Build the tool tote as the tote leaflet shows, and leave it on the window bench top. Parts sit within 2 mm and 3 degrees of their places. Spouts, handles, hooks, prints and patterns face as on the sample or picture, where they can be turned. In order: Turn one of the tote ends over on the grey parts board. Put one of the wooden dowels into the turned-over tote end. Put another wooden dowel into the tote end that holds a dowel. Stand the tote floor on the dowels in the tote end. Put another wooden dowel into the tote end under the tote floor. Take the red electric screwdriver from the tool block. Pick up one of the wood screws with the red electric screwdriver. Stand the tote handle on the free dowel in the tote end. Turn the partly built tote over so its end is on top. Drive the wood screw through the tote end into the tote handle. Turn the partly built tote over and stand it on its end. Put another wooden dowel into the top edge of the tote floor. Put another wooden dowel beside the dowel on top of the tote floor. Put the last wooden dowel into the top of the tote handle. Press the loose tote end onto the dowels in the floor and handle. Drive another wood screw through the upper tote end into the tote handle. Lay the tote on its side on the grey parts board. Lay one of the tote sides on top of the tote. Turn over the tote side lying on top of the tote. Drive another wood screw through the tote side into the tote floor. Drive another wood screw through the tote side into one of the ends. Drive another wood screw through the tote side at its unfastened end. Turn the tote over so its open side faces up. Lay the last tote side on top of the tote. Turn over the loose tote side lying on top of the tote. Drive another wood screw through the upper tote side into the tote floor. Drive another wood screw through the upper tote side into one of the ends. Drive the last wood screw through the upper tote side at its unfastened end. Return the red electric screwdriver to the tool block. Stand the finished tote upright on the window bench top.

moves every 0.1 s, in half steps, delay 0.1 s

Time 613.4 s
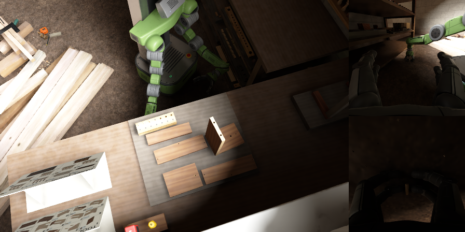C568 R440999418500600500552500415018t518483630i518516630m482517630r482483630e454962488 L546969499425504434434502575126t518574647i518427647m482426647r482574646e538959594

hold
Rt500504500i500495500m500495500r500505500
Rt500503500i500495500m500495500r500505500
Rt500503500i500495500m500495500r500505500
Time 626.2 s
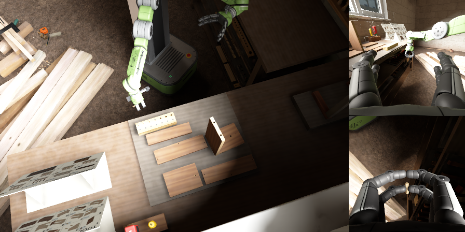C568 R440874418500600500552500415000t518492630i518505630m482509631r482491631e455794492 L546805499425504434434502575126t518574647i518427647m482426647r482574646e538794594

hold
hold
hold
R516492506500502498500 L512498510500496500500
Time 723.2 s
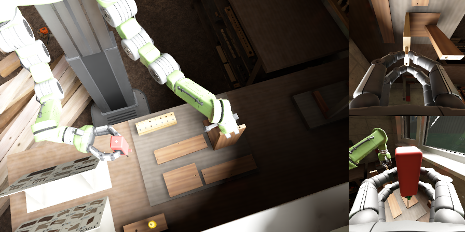C568 R449728310597517483483500402035t518477645i518528646m482528646r482477645e362759381 L556772342533594510471500596003t519508647i518490647m482495646r482506646e486733392

Li498515493
Li498515493
Li498515493
Lt500495498i499508497m500506498r500494498
Lt500499500i500500501m500501500r500499500
L498498504t500501500i500499500m500499500r500501500
Lt500502500i500499500m500498500r500502500
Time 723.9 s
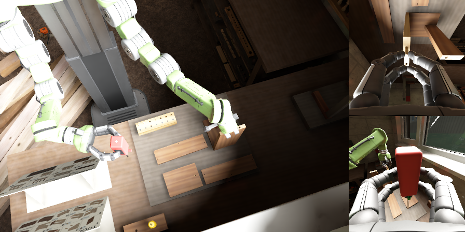C568 R449728310597517483483500402035t518477645i518528646m482528646r482477645e362759381 L556772342533594510471500596005t519509647i518488648m482494647r482507646e486733392

Lt500502499i500498499m500498499r500502499
Lt500503500i500498500m500497500r500503500
Lt500508500i500492499m500490500r500509500
Lt500508500m500489501r500509501
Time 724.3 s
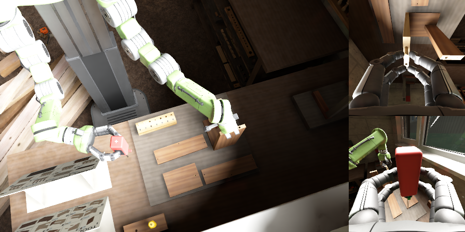C568 R449728310597517483483500402035t518477645i518528646m482528646r482477645e362759381 L557772342533594510471500596010t519512647i518486647m482491646r482510646e486733392

Li500495499
Li500499500
L496498502m500498500r500502500
hold
hold
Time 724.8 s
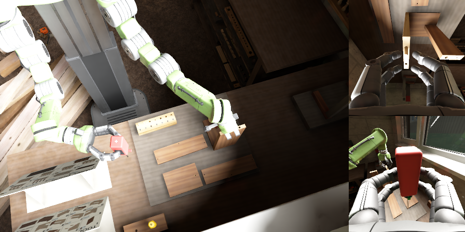C568 R449728310597517483483500402035t518477645i518528646m482528646r482477645e362759381 L556772342533594510471500596022t519519647i518481647m482481647r482518646e486733392

hold
L496492504
L496484504
L494474504
Re502498496 L490462502e502488492
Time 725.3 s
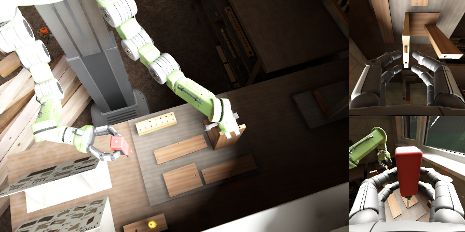C568 R449728310597517483483500402035t518477645i518528646m482528646r482477645e362759381 L556770342533594510471500596022t519519647i518481647m482481647r482519646e486733392

L472464502500496498500
L444474503500490498500
L412494506500482498500
L388510512500472496500
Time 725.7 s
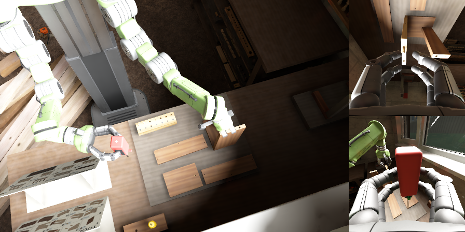C568 R449728310597517483483500402035t518477645i518528646m482528646r482477645e362758381 L549765342534594511467501594022t519519647i518481647m482481647r482519646e483732392

L378522516502466496500
L376530520500466498500
L378536524500466500500
L381542528500464500500
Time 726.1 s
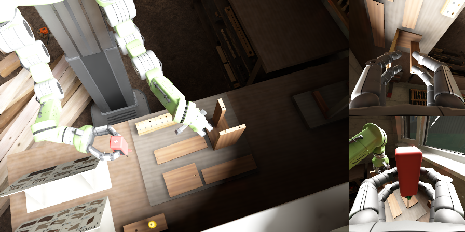C568 R449728310597517483483500402035t518477645i518528646m482528646r482477645e362758381 L524770346533593518446503584022t519519647i518481647m482481647r482519646e469735398

L385548532500466500500
L389554534500466502500
L393560536500466504500
L395566540500468504500
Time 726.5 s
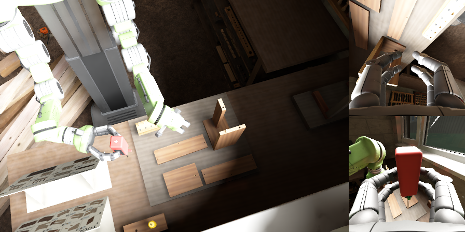C568 R449728310597517483483500402035t518477645i518528646m482528646r482477645e362758381 L500780352528593525427504569022t519519647i518481647m482481647r482519646e457735407

L401572542500470504500
L405576544500470504500
L409580546500474504500
L415584547500482504500
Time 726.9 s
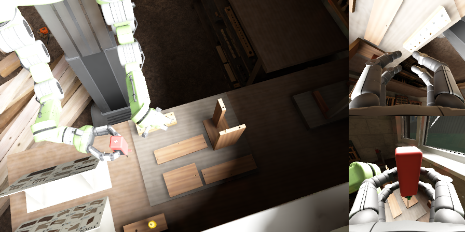C568 R449728310597517483483500402035t518477645i518528646m482528646r482477645e362758381 L479795361521593529415503552022t519519647i518481647m482481647r482519646e450743416

L425584547500488504500
L435580545
L447570539500498504500
L459556531
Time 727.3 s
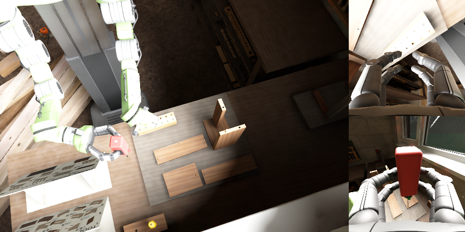C568 R449728310597517483483500402035t518477645i518528646m482528646r482477645e362758381 L464812370517594531411501546022t519519647i518481647m482481647r482519646e445750426

L470544523498498502500
L478536520
L484526516500498502500
L488516512
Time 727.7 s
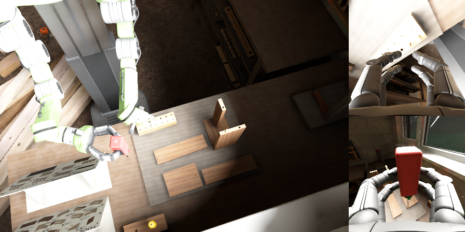C568 R449728310597517483483500402035t518477645i518528646m482528646r482477645e362758381 L459822375516594531411501545022t519519647i518481647m482481647r482519646e444754432

L492508508
L498504504
L500500502
hold
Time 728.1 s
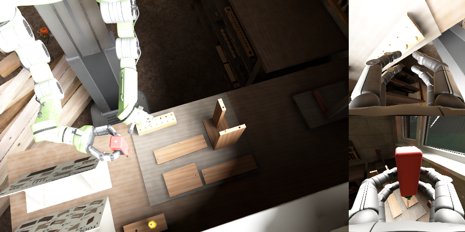C568 R449728310597517483483500402035t518477645i518528646m482528646r482477645e362758381 L457824375515594531410500544022t519519647i518481647m482481647r482519646e444754433

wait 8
L502500502
hold
hold
hold
L498502502
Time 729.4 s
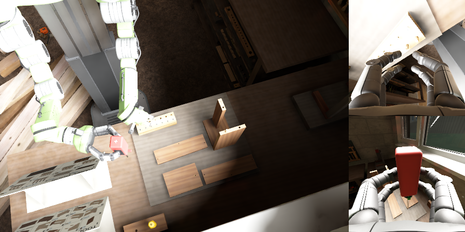C568 R449728310597517483483500402035t518477645i518528646m482528646r482477645e362758381 L458824375515594531410500544022t519519647i518481647m482481647r482519646e444754433

L498508502
L500514502
L500518502
Re500498498 L500518502e500518500
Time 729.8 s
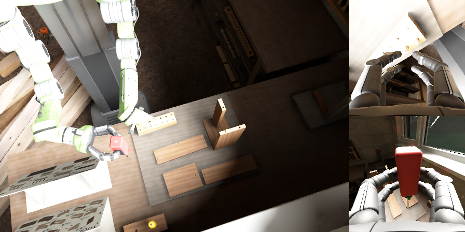C568 R449728310597517483483500402035t518477645i518528646m482528646r482477645e362758381 L458825375515594531410500544022t519519647i518481647m482481647r482519646e444755432

L500516502
L498512502
L498506502
hold
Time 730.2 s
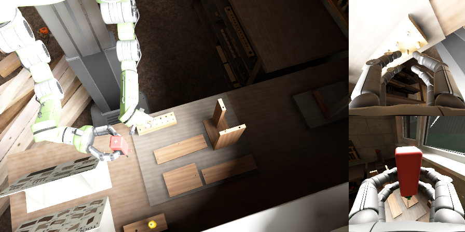C568 R449728310597517483483500402035t518477645i518528646m482528646r482477645e362758381 L458829375515594531410500544022t519519647i518481647m482481647r482519646e444758432

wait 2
Lt500495500i500505500m500505500r500495500
L500500502
Lt500495500i500505500m500505500
Lt499495500i500505500m500506500r500495500
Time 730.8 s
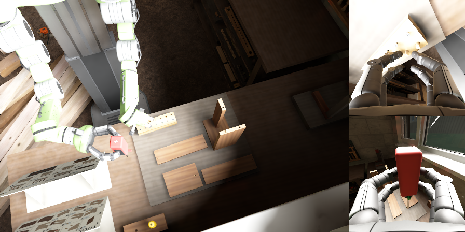C568 R449728310597517483483500402035t518477645i518528646m482528646r482477645e362758381 L458830375515594531410500544016t519516647i518484647m482484647r482516646e444758432

Lt499495500i500505500m500505500r500495500
Lt500495500i500505500m500506500r500495500
Lt500495500i500506500m500506500r500495500
Lt500500499i500501500m500506500r500495500
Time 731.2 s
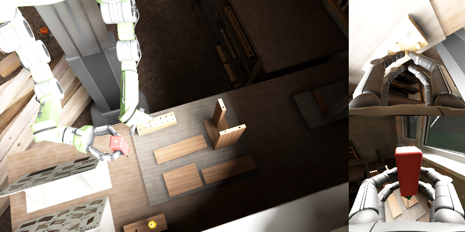C568 R449728310597517483483500402035t518477645i518528646m482528646r482477645e362758381 L458829375515594531410500544006t518510647i518488647m482490647r482511647e444758432

Lt500500499r500495500
Lt500495498i500506497m500504498r500497498
Lt500491498i500511496m500508496r500493496
Lt500489496i500516494m500513493r500488494
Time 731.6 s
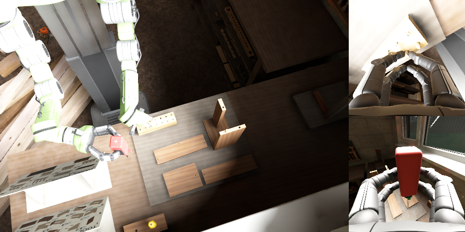C568 R449728310597517483483500402035t518477645i518528646m482528646r482477645e362758381 L458829375515594531410500544006t518510647i518488647m482494648r482507647e444758432

Li500516493r500488494
hold
hold
L498494502
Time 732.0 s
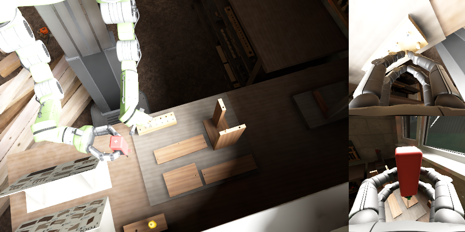C568 R449728310597517483483500402035t518477645i518528646m482528646r482477645e362758381 L458829375515594531410500544003t518508647i518489647m482495646r482506646e444758432

L498488502
L500478502t500493497i500511495m500508496r500493497
L500468502t500495498i500508497m500504498r500496498
L502456500500500498500
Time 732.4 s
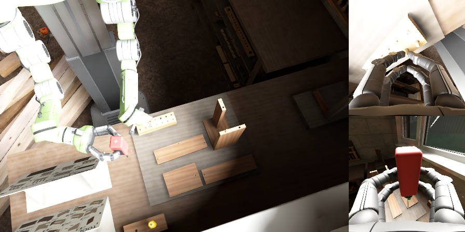C568 R449728310597517483483500402035t518477645i518528646m482528646r482477645e362758381 L458827375515594531410500545003t518508647i518490647m482495646r482506646e444757433

L506450496500502498500
Ri499446467m499446467r499549466 L520444480500508496500
L541440465502516492500
L561434453502526488500
